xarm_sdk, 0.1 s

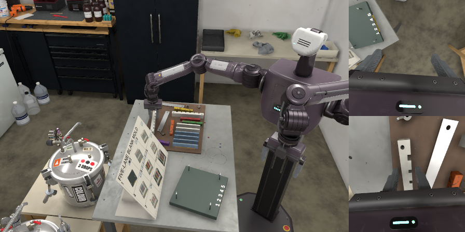R 282 -745 44, 0 0 -100, -64 77 0, 36. L 511 122 404, 0 0 -100, 0 100 0, 110. Base. Camera 1259 276 1162, -59 -51 -62, -65 76 -1
right.set_servo_cartesian([281.9, -744.7, 43.5, -180.0, -0.4, -140.6])
right.set_gripper_position(276)
left.set_servo_cartesian([511.3, 122.3, 403.6, 179.9, -0.1, 180.0])
left.set_gripper_position(850)
base.move(0.0, 0.0, 0.0)

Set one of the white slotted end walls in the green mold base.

right.set_servo_cartesian([281.5, -745.4, 32.0, -179.9, -0.4, -140.6])
left.set_servo_cartesian([511.5, 122.3, 403.5, 180.0, 0.0, 180.0])
base.move(-0.1, -0.1, 0.0)
